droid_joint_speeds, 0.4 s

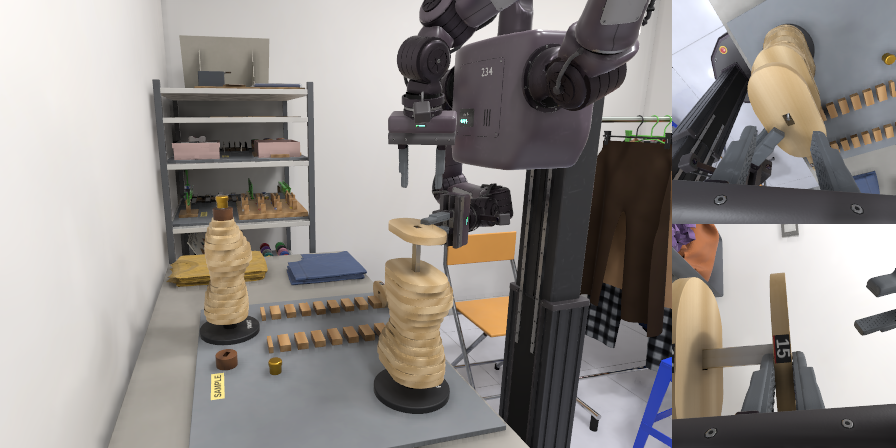R joints -14 19 -81 116 54 6 -100, 301 106 364, 90 45 -1, 1 0 100, 15. L joints -25 137 35 131 -48 40 -132, 349 163 468, -13 -20 -97, 84 -55 0, 49. Torso joints 931. Base. Camera 736 898 580, -28 -93 -23, -96 29 0

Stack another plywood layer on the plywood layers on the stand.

[0.03, -0.03, 0.04, -0.36, 0.01, 0.17, 0.29, 1.00, 0.00, 0.00, 0.00, 0.00, 0.00, 0.00, 0.00, 0.55, -0.001, 0.000, 0.000, 0.000]
